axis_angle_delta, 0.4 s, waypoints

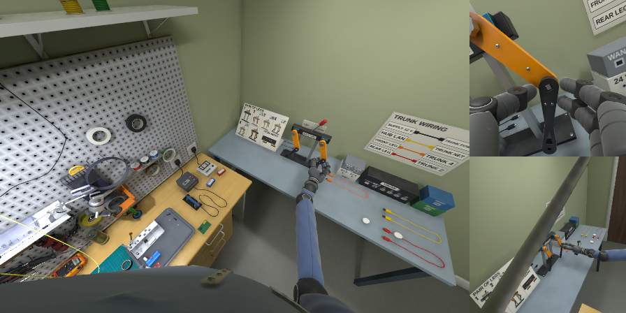R 994 -315 148, 96 -29 1, -25 -83 -49, 31, tips 0 -28 176, 15 27 178, -15 26 178. Base. Camera 132 21 959, 65 22 -73, 32 -95 0

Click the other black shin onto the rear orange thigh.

position: 0.0 0.0 0.0; gripper: 1.2; thumb: 0.0 0.9 -0.1; index: 0.0 -0.5 -0.1; middle: 0.0 -0.6 -0.2
base: 0.0 0.0 0.0
